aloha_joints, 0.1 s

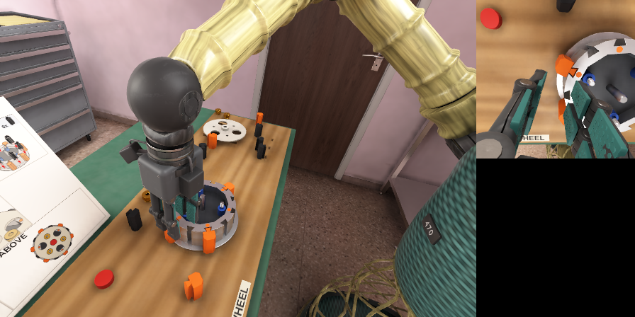R joints 125 8 61 97 124 67 90, 669 158 118, 0 0 -100, -29 -96 0, 33. Torso joints 509. Camera 518 389 463, 18 -78 -60, -95 -30 10
[2.175, 0.140, 1.070, 1.690, 2.171, 1.170, 1.563, 0.30, 0.509]

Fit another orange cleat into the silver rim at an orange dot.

[2.141, 0.141, 1.142, 1.716, 2.127, 1.211, 1.268, 0.40, 0.509]
